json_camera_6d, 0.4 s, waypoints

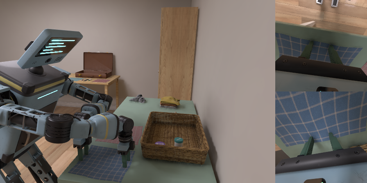R -57 360 1013, 4 97 23, 24 -23 94, 48. L -291 345 1068, -2 97 25, 25 -24 94, 48. Base. Camera 622, 1 -97 -25
{"right": {"position": [-0.057, 0.360, 1.013], "rotation": [-0.970, -0.023, 0.243, 0.241, -0.233, 0.942], "gripper": 0.048}, "left": {"position": [-0.291, 0.345, 1.068], "rotation": [-0.968, -0.081, 0.238, 0.251, -0.237, 0.939], "gripper": 0.048}, "base": [0.000, 0.000, 0.000]}

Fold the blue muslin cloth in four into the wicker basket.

{"right": {"position": [-0.057, 0.362, 1.014], "rotation": [-0.970, -0.022, 0.243, 0.241, -0.233, 0.942], "gripper": 0.048}, "left": {"position": [-0.291, 0.347, 1.069], "rotation": [-0.969, -0.075, 0.236, 0.248, -0.233, 0.940], "gripper": 0.048}, "base": [0.000, 0.000, 0.000]}
